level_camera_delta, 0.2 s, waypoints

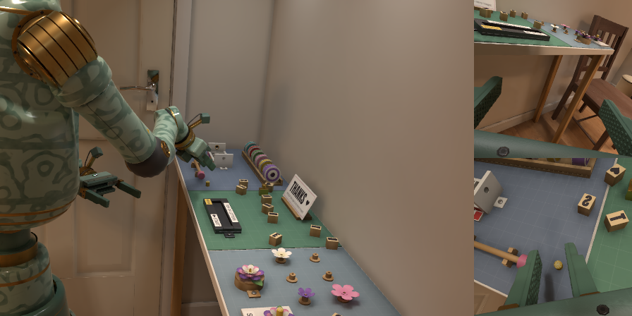R -45 481 1405, 53 70 49, 68 0 -73, 28. L -263 539 1235, 84 12 -53, -52 -9 -85, 110. Base. Camera 1353, 3 31 95, 100 -9 0

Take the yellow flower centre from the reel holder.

R499517505501499500500 L500500500500500499500 B501500500
